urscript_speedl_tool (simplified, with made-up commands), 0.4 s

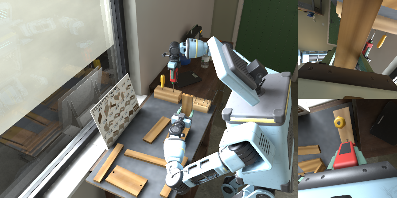R 135 1016 1528, 0 100 0, 43 0 90, 42. L 195 1072 1224, 42 -3 91, -91 0 42, 64. Base. Camera 2078, -2 62 78, 100 4 0

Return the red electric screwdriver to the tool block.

right: speedl(in_tool([-0.002, -0.002, 0.103, -0.01, 0.01, 0.01]), a=5)
right: rq_move(181)
left: speedl(in_tool([0.030, -0.001, -0.002, 0.00, 0.02, -0.01]), a=5)
left: rq_move(130)
set_base([0.000, 0.000, 0.000])
